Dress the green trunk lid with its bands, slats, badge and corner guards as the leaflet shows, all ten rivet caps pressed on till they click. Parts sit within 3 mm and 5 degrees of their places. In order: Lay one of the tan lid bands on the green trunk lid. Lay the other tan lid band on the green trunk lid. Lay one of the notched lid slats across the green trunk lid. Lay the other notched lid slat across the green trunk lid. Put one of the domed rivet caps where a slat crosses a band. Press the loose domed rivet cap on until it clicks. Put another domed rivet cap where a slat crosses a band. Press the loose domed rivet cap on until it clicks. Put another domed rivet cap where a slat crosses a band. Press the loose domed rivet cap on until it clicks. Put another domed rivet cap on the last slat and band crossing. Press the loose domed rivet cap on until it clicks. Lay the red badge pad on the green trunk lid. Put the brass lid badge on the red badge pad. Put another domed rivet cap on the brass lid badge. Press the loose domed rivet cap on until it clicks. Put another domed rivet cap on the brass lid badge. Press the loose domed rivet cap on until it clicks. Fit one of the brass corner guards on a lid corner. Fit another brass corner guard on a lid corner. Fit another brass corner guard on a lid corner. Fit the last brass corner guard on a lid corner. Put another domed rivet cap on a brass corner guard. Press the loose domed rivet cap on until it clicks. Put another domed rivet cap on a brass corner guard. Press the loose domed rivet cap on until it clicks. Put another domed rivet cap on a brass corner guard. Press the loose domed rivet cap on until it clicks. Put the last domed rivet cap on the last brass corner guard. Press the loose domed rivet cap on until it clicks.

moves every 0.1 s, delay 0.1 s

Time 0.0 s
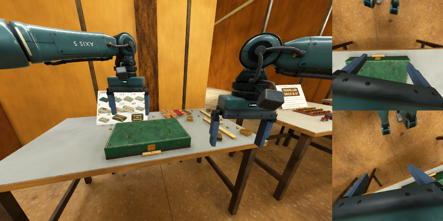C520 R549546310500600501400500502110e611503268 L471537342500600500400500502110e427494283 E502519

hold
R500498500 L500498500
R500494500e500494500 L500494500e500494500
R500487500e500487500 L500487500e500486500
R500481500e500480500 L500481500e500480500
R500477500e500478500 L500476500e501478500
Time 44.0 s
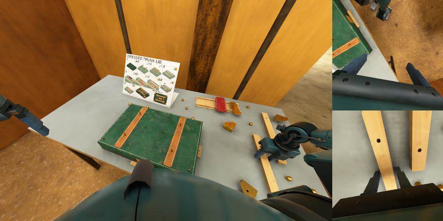C545 R618633304500600500597500474045e637536244 L411563282500600500414500450110e370525221 E490545

R500500500500500500460
R500500500500500500460
R500500500500500500465
hold
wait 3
R499492500
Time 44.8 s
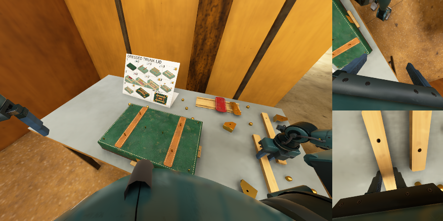C545 R618633304500600500597500474031e637536244 L411563282500600500414500450110e370525221 E490545

R498483501
R492468503500496500500e500500486
R484457506500492500500e499501486
R471454511500488501500e499503499
R459462515499485501500
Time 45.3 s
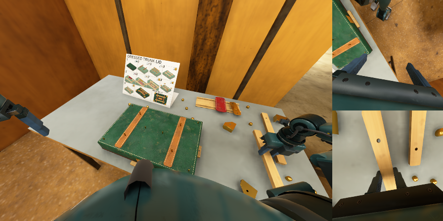C545 R616624304500600501598500478031e637536239 L411563282500600500414500450110e370525221 E490545

R449472520499483500500
R444482521499482500500
R442490522500480500500
R442494522500479500500
R442497521500479500500
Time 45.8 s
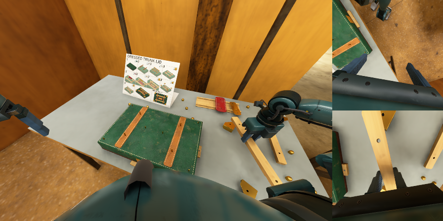C545 R593608313500600500600500506031e636538257 L411563282500600500414500450110e370525221 E490545

R444497521500479501500
R444497521500479501500e474502557
R443497521500478501500
R444497521500478500500
R443497520500478500500
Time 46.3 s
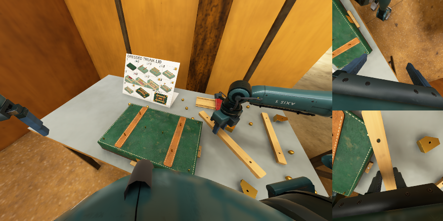C545 R560606324500600500588500547031e624540287 L411562282500600500414500450110e370525221 E490545

R443497521500479500500
R443496521500479501500
R442496521500479501500
R442497521500480500500e447498532
R442497521501482500500
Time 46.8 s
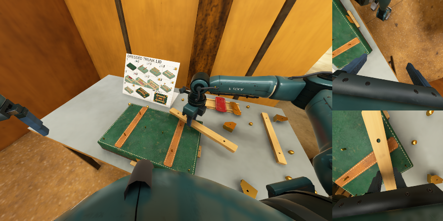C545 R530605334500600499563501578031e600541310 L411562282500600500414500450110e370525221 E490545

R442497521501483501500
R441497521500483501500
R441498522500485500500
R446499520501490500500
R455501516
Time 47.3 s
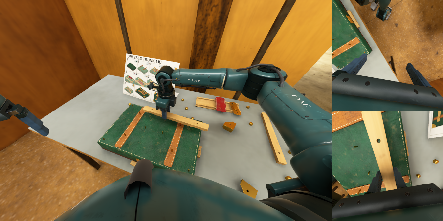C545 R499604345500600499536501593031e569541320 L411563282500600500414500450110e370525221 E490545

R469503511501499501500
R481505508
R492504505500500500500
R497502503
R499501501
